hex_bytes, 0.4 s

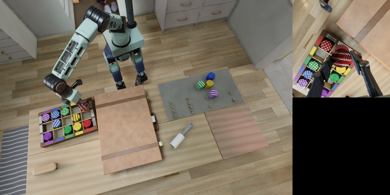R -404 877 312, 1 100 1, 93 0 -38, 54. Base. Camera 1116, -1 93 37, 100 1 0

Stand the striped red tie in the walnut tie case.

6A06A9BB87E98058D6A73800800800
